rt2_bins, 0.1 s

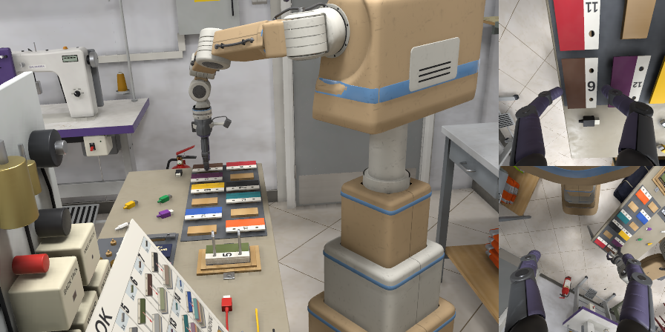R 283 30 527, 0 0 -100, 0 100 0, 126, tips 0 -74 146, 0 74 147. L 492 277 35, 0 0 -100, -82 57 0, 61, tips 0 39 146, 0 -38 146. Base. Camera -804 1058 623, 75 -55 -38, -61 -79 -6

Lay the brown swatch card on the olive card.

0 128 128 128 128 128 128 0 128 128 128 128 128 128 128 128 125 127 127 128 132 128 128 128 128 128 128 128 128 128
